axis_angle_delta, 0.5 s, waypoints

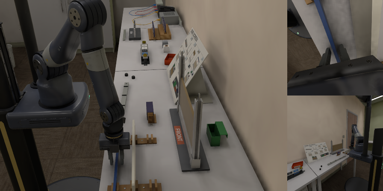R 314 -240 21, 0 0 -100, 100 0 0, 29. Base. Camera 425 -1127 801, 0 87 -49, 100 -2 -4

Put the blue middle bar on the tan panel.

position: 0.0 0.1 0.0; rotation: 0.06 0.12 -0.99 0.4; gripper: 0.0
base: 0.0 0.0 0.0
